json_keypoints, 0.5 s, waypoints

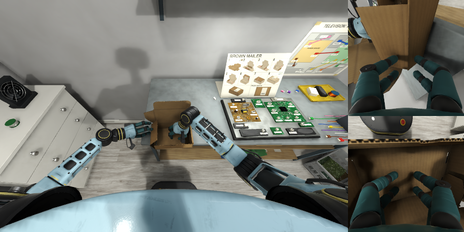R 414 -10 24, 0 28 -96, -1 96 28, 30, tips 19 -23 131, 19 23 131, -19 23 131, -19 -23 131. L 434 147 74, 43 -81 -40, 0 45 -89, 32, tips 19 24 131, 19 -24 131, -19 -24 131, -19 24 131. Base. Head 0 56. Camera 120 2 668, 56 0 -83, 0 -100 0
{"right": {"points": [414.0, -43.6, 139.3, 414.6, -33.9, 17.1, 413.9, 13.9, 31.1], "thumb": [18.6, -23.1, 131.0], "index": [18.6, 22.9, 131.1], "middle": [-18.6, 22.6, 130.7], "ring": [-18.6, -23.5, 131.1]}, "left": {"points": [382.6, 244.0, 122.3, 434.0, 158.4, 50.9, 433.8, 135.3, 97.1], "thumb": [18.7, 23.9, 130.8], "index": [18.6, -24.0, 130.8], "middle": [-18.6, -23.8, 131.1], "ring": [-18.6, 23.8, 130.9]}, "base": [0.0, 0.0, 0.000], "head": [-0.002, 0.980]}

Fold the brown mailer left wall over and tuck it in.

{"right": {"points": [414.5, -45.4, 131.4, 415.1, -38.6, 8.2, 414.2, 16.9, 24.9], "thumb": [18.5, -32.0, 132.7], "index": [18.6, 23.6, 131.7], "middle": [-18.6, 22.9, 130.8], "ring": [-18.6, -28.5, 133.1]}, "left": {"points": [378.9, 194.4, 148.8, 437.4, 138.3, 56.5, 437.9, 101.8, 93.8], "index": [18.6, -24.2, 131.8], "middle": [-18.6, -24.3, 130.4], "ring": [-18.6, 24.5, 130.7]}, "base": [0.0, 0.1, 0.000], "head": [-0.005, 0.979]}
